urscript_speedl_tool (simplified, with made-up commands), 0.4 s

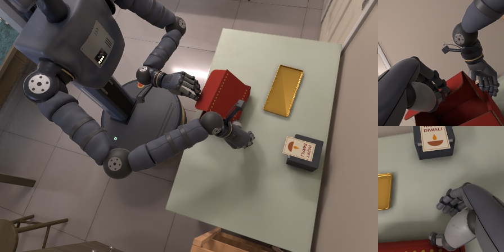R 54 937 322, 16 82 55, 62 35 -70, 43, tips 13 16 124, 21 74 125, 4 74 125, -12 75 121, -28 77 109. L -117 844 425, 78 51 -35, -47 86 21, 0, tips 14 -47 122, 22 -51 125, 3 -48 125, -12 -50 122, -28 -52 109. Base. Camera 989, -15 93 34, 99 16 0

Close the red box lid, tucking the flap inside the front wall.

right: speedl(in_tool([0.000, 0.000, 0.000, 0.00, 0.00, 0.00]), a=5)
right: rq_move(145)
right: set_thumb([0.003, 0.008, 0.000])
right: set_index([0.000, 0.000, 0.000])
right: set_middle([0.000, 0.000, 0.000])
right: set_ring([0.000, 0.000, 0.000])
right: set_little([0.000, 0.000, 0.000])
left: speedl(in_tool([-0.004, -0.035, -0.003, -0.65, 0.00, 0.01]), a=5)
left: rq_move(255)
left: set_thumb([-0.009, 0.086, 0.039])
left: set_index([0.005, -0.069, 0.023])
left: set_middle([-0.004, -0.056, 0.016])
left: set_ring([-0.003, -0.038, 0.005])
left: set_little([-0.008, -0.034, 0.005])
set_base([0.000, 0.000, 0.000])
